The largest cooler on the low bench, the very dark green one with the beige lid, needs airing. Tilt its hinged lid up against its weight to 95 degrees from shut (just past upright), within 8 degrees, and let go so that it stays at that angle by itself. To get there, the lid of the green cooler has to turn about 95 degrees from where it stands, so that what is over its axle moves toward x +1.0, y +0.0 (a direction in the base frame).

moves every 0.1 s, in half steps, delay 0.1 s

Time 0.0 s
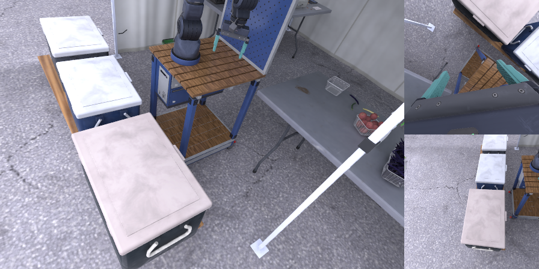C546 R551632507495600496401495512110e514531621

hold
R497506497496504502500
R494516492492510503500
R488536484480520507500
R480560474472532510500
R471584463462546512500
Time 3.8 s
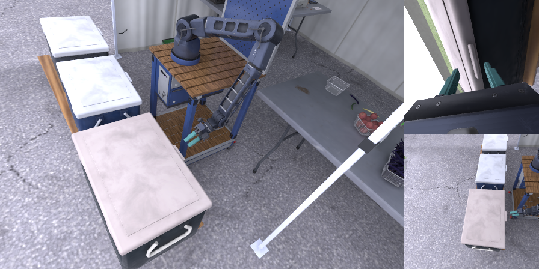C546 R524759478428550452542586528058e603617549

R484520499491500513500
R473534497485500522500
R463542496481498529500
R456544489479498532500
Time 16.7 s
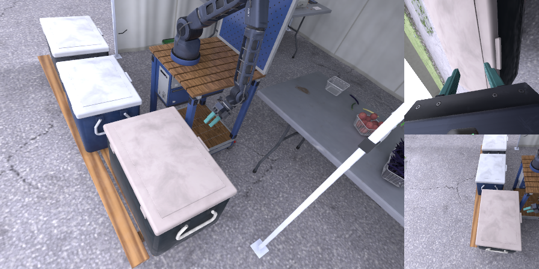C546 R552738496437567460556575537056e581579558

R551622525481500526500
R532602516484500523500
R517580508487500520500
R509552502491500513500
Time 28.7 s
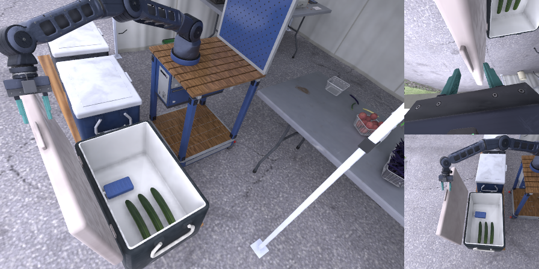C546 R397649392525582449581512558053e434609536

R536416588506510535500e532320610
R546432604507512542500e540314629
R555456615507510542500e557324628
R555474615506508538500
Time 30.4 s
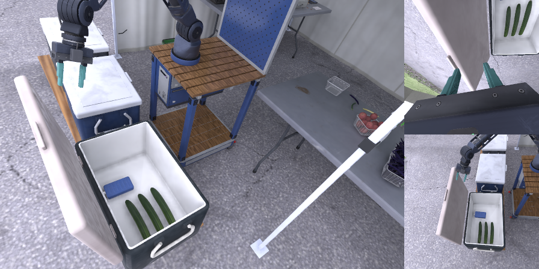C546 R414643424493588453579534551053e450562569

R565628557501524490510
R565646559504534487500
R562658560504544484507
R558664556503552481500
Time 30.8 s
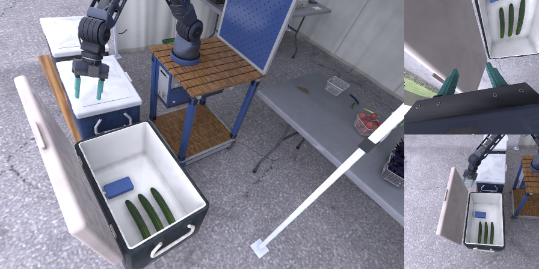C546 R423664433491589455588528538069e456559570

R553668554503558479507
R547672549503564479500
R544674546503570479507
R540674542503574479500
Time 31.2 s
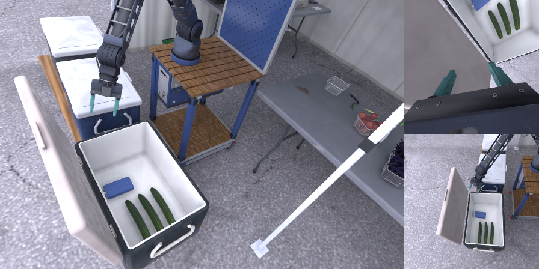C546 R431690440487591459598517508083e465561560

R534676540502576480508
R530678536501576482500
R528678534499576483507
R524678530498576485500
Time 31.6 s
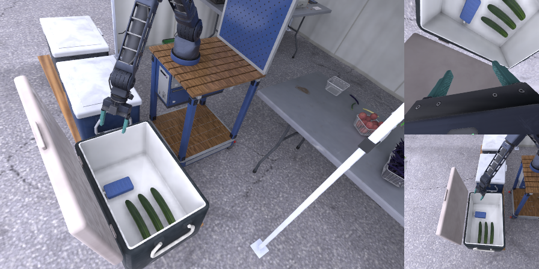C546 R436718446482593466595507468098e476570544

R522678529498574485505
R518680525497570489500
R515680522498564490505
R512682519498558493500
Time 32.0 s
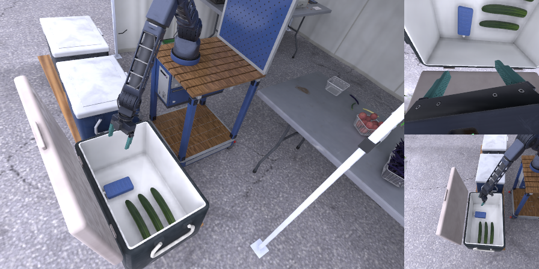C546 R440746450478594473576499435108e487586526

R511682518498550496500
R509682517499540499500
R506682514501530501500
R506682511503520503500
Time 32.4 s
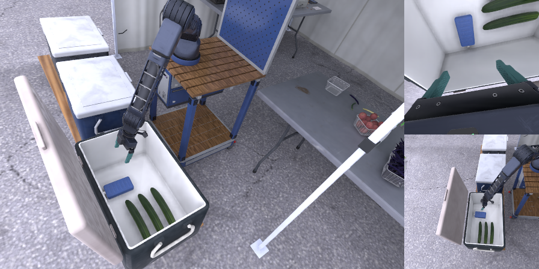C546 R441774453474594479558498419108e494609512

R503684508503512503500
R503682506
R499678504501502501500
R497666503
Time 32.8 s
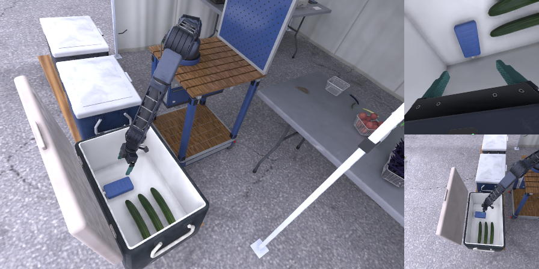C546 R441802453472594482553500415108e496634503

R499650501
R497624500
R499596501
R497564500
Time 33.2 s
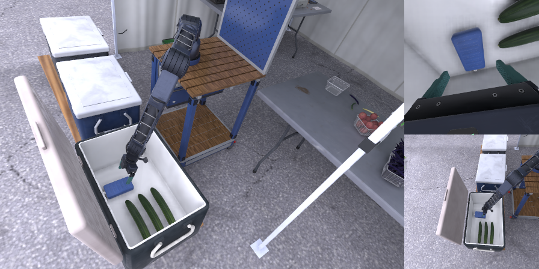C546 R441823454471594482554500416108e495654500

R500538500
hold
hold
R500502500
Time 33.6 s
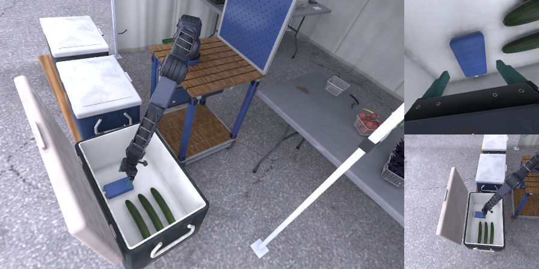C546 R441828454471594482554500416108e494658499

hold
hold
R493512496
R487526491
R478546485500498500500
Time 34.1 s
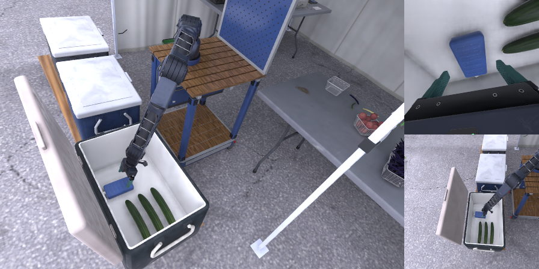C546 R440830453471594482554500416108e494660499

R474556481
R471566481
R469568480
R472566483
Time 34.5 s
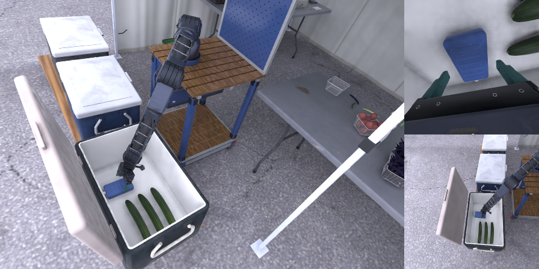C546 R436839450472594482554500416108e490671500

R475558486
R483544489
R487532493
R493518496
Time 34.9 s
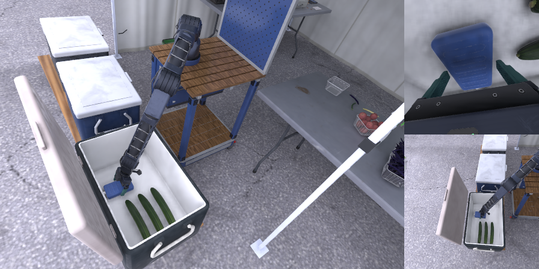C546 R433847448472594482554500416108e488680501

hold
hold
R501500499500500500497
R501500499500500500497
R500498500500500500497
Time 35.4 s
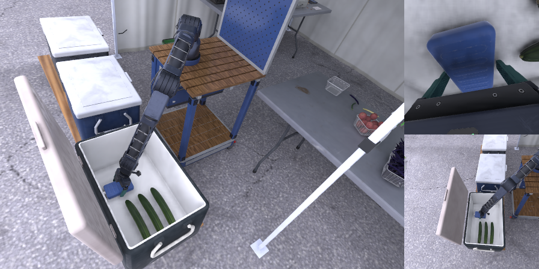C546 R432848448472594482554500416108e487681501

R500498500500500500497
R500498500500500500497
hold
R500500500500500500497
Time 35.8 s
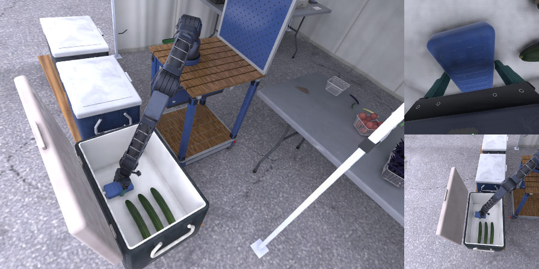C546 R432848448472594482554500416102e487681501

hold
R500500500500500500497
hold
R500500500500500500497
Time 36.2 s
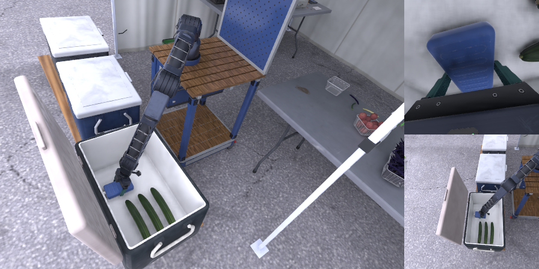C546 R432848448472594482554500416096e487681501

hold
R500500500500500500497
hold
R500500500499500501497
hold
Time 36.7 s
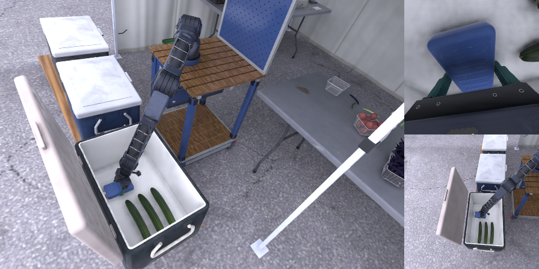C546 R432848448472594482554500416092e487681501

hold
R500500500500500500500
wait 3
R501492501
R506486505
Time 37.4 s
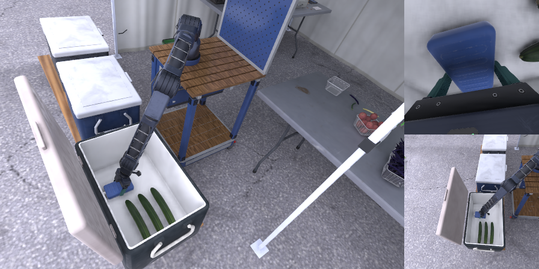C546 R432848448471594481554500416092e488681501

R516478515
R529474524
R543480536
R551488544
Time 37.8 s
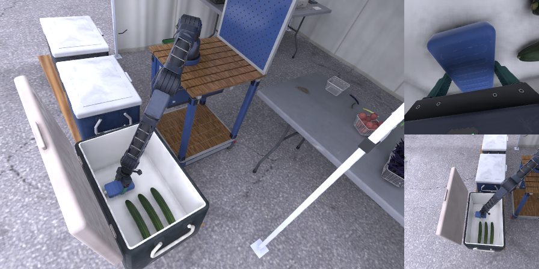C546 R435846450471594481554500416092e490677500

R551498544
R544508541
R532516530
R519518518
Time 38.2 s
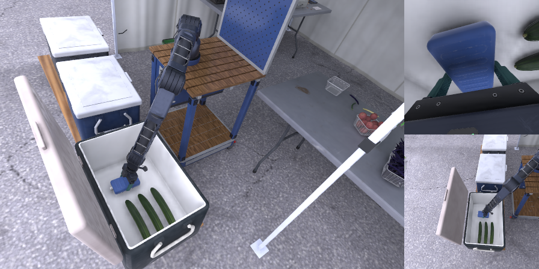C546 R442846457471594481554500416092e495675499

R509512508
hold
R501500501
hold
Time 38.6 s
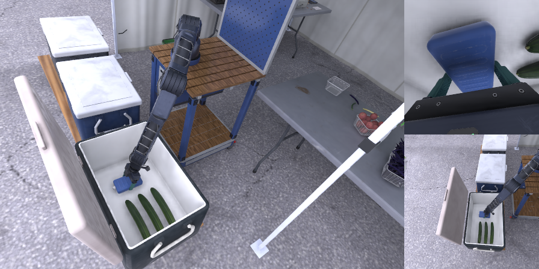C546 R444848459471594482554500416092e496676499

hold
R500500500500500500518
hold
hold
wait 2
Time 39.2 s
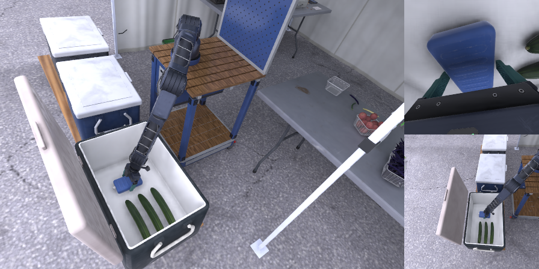C546 R444848458471594481554500416110e496676499

hold
R500494500
R500482500
R501460501
R501434501
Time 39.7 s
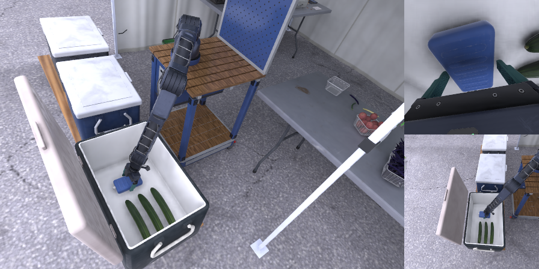C546 R444846458471594481554500416110e496674499

R503408503
R503384500
R503368503
R503360503
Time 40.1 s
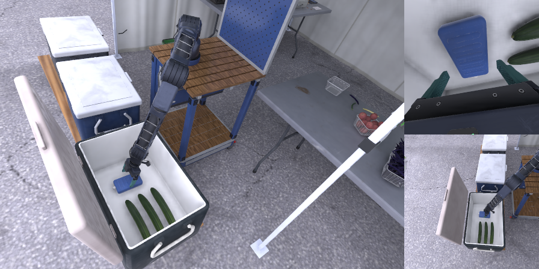C546 R444830459471594481554500416110e496658499

R504354504
R504354504
R504352504500500500500
R506354505497500497500
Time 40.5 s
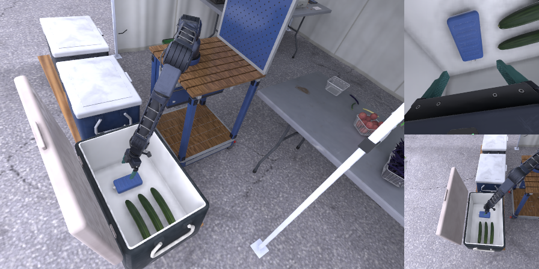C546 R445808459471594481554500416110e498637502

R509352505493500496500
R509352505488498495500
R510352507483498492500
R510354509480496490500
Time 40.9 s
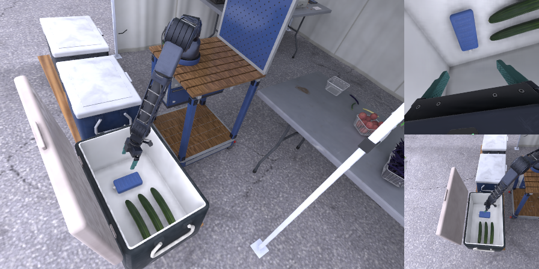C546 R446785460474593476555494417110e494614509

R515354511478496488500
R516354512477494487500
R520354513478494488500
R521356519478496488500e439374605
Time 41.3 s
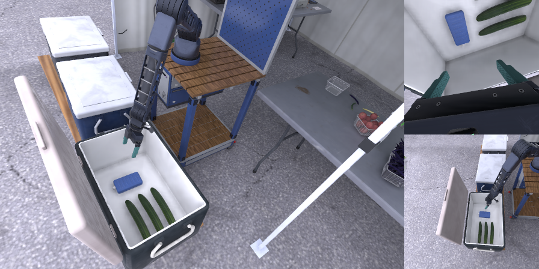C546 R449763462480591464556481420110e482592523

R524364522481496491500e462386601
R524378524487498493500e479398592
R522400523491498495500e492418577
R518426519e500440557
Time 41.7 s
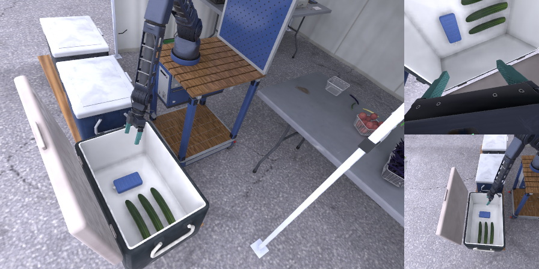C546 R452743465484589456557472422110e477576538

R511454515
R506476508
hold
hold
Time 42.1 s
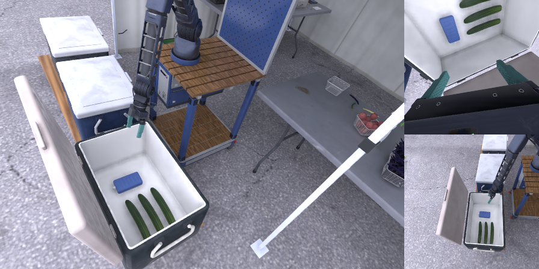C546 R454737467485588456556471423110e478571543

hold
hold
hold
hold
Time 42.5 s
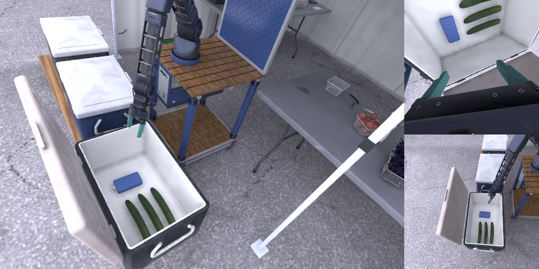C546 R454737467485588456556471423110e478571543

hold
hold
hold
hold
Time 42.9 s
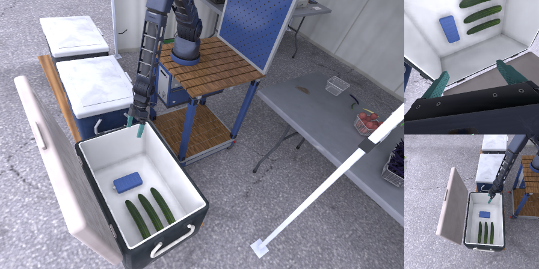C546 R454737467485588456556471423110e478571543

done
